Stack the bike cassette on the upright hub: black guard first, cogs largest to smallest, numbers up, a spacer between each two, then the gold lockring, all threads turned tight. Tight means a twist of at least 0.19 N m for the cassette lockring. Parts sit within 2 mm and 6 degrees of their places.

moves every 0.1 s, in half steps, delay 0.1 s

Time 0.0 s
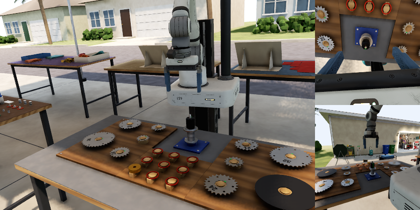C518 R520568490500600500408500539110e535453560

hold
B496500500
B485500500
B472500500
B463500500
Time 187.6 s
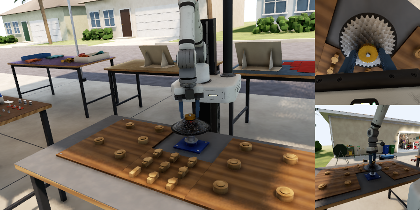C518 R525598496500600500600500501050e536465551

R500498500500416500500
R500498500500392500500
R500500500500388500500
R500500500501388502500
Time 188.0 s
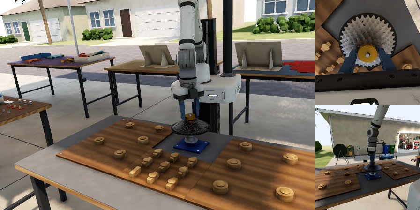C518 R525598496500600500588500547050e536465551

R500500500501388502500
R500500500500386500500
R500500500500386500500
R498500501500388500500
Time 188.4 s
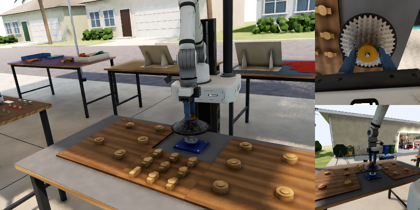C518 R525598496500600500530500595050e536466551

R500498500500388500500
R500498500500388500500
R500500500498388501500
R500500500498388501500
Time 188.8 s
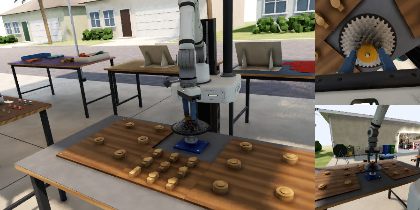C518 R525598496500600500455500589050e536466551

R501500502500386500500
R500500500501386502500
R500500500501388502500
R500500500500388500500
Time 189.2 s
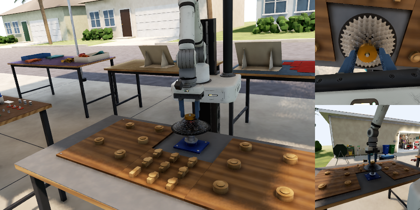C518 R525598496500600500405500531050e536466551

R500498500500388500500
R500500500500388500500
R500500500498386501500
R500500500498386501500
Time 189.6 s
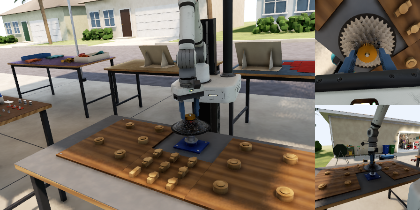C518 R525598496500600500410500456050e536466551

R498498501499388503500
R501498502501388502500
R501500502501388502500
R500500500500388500500
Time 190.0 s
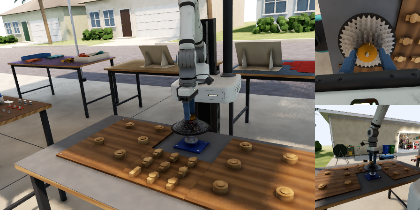C518 R525598496500600500467500405050e536465551

R500500500500388500500
R500500500500386500500
R500500500500386500500
R500500500500388500500
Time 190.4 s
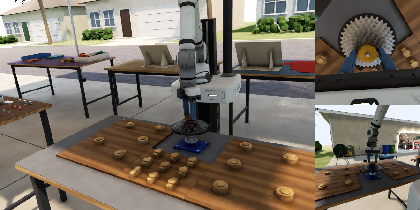C518 R525598496500600500543500410050e536466551

R500498500500396500500
R500498500498430501500
hold
R500500500500494500500
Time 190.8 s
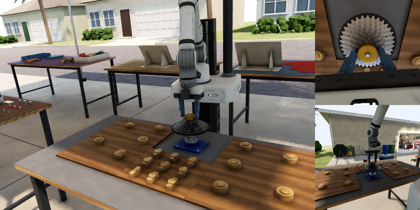C518 R525598496500600500590500457050e536465551

hold
hold
R500500500500502500481
hold
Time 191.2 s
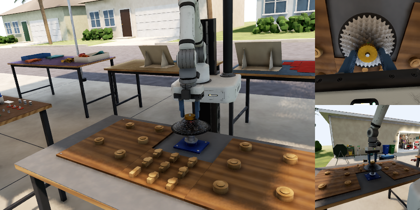C518 R525598496500600500591500459050e536466551

hold
hold
hold
hold
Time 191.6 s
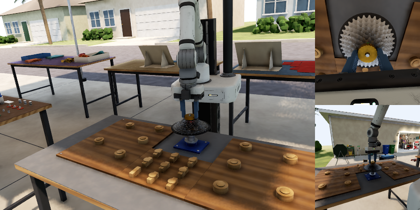C518 R525598496500600500591500459041e536466551

R498500501500524500500
R498500501500566500500
R500500500500602500500
R500500500500616500500
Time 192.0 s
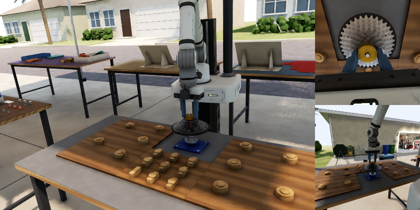C518 R525598496500600500582500442041e536466551

R500500500500616500500
R500500500500616500500
R500498500499616498500
R500498500499618498500
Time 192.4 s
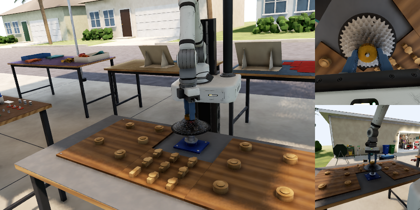C518 R525598496500600500516500401041e536466550

R500498500499618498500
R500498500500616500500
R500498500500616500500
R500498500499616498500
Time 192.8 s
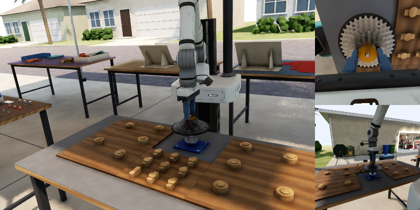C518 R525598496500600500440500420041e536466551

R500498500499618498500
R500498500500618500500
R500498500500618500500
R500498500499616498500
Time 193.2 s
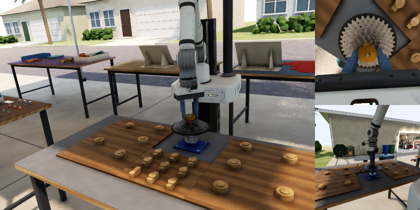C518 R525598496500600500401500488041e536466551

R500498500499616498500
R500498500499616498500
R500498500499618498500
R498498501499618498500
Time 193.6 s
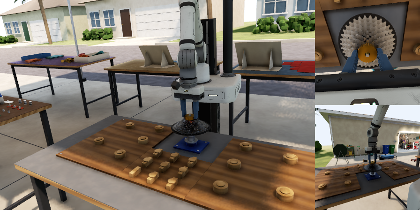C518 R525598496500600500423500563041e536466551

R498498501499616498500
R498498501499616498500
R498498501499618498500
R498498501499618498500
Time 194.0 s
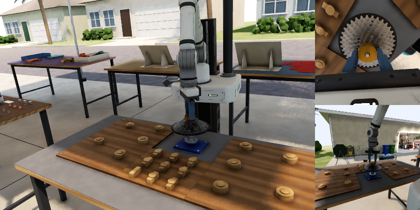C518 R525598496500600500492500600041e536466550

R498498501500616500500
R498498501500616500500
R498498501500618500500
R498498501500618500500
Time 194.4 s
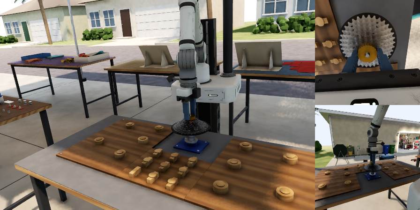C518 R525598496500600500566500575041e536466550

R498498501500604500500
R498498501500582500500
R498498501500554500500
R498498501500526500500
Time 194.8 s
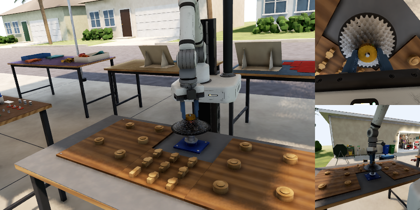C518 R525598496500600500599500513041e536466550

R498498501500508500500
hold
hold
R498498501500498500510
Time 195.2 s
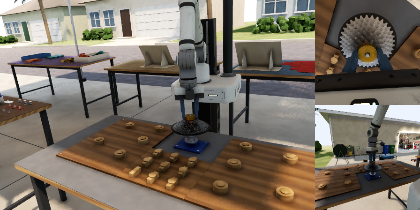C518 R525598496500600500600500501041e536466550

R498498501500498500509
hold
R501498502500500500500
R503500501500476500500
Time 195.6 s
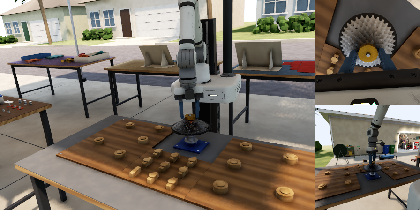C518 R525598496500600500600500501050e536466551

R500500500500436500500
R500500500500402500500
R500500500500390500500
R501500502498386501500
